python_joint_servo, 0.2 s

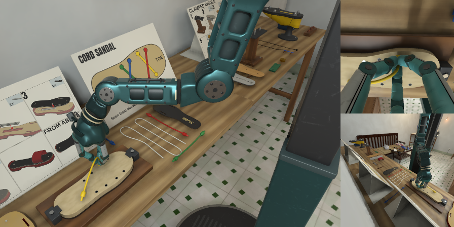R joints -30 5 86 17 -53 153, 406 221 69, 1 0 -100, -62 -79 -1, 0, tips 0 -6 154, 7 4 154, -10 6 154. Torso joints 833. Base. Camera -73 564 669, 42 -67 -62, -85 -52 -1
arm.servo_j([-0.529, 0.086, 1.495, 0.300, -0.932, 2.663])
arm.gripper.move(0.000)
arm.move_thumb(0.000, -0.006, 0.154)
arm.move_index(0.007, 0.004, 0.154)
arm.move_middle(-0.010, 0.006, 0.154)
torso.move(0.833)
base.move(0.000, 0.000, 0.000)

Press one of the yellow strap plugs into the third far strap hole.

arm.servo_j([-0.529, 0.093, 1.441, 0.308, -0.896, 2.649])
arm.move_thumb(0.000, 0.004, 0.149)
arm.move_index(-0.003, -0.002, 0.148)
arm.move_middle(0.001, 0.000, 0.148)
